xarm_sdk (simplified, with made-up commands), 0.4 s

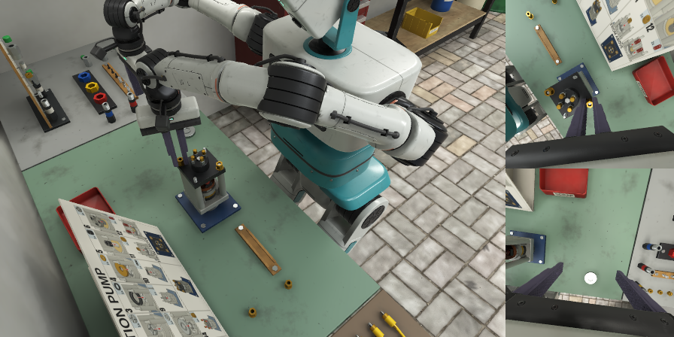R 378 -361 192, 0 0 -100, 4 -100 0, 128. L 403 -119 184, 0 0 -100, 95 -32 0, 14. Base. Camera 574 458 815, -36 -54 -76, -82 57 -1
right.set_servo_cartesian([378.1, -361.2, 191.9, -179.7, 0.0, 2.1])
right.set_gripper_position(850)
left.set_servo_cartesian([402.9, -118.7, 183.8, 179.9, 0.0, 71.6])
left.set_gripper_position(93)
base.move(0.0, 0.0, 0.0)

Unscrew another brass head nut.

right.set_servo_cartesian([378.0, -361.3, 192.1, -179.7, 0.0, 2.1])
left.set_servo_cartesian([402.9, -118.7, 183.8, 179.9, 0.0, 70.9])
left.set_gripper_position(172)
base.move(-0.1, 0.0, 0.0)
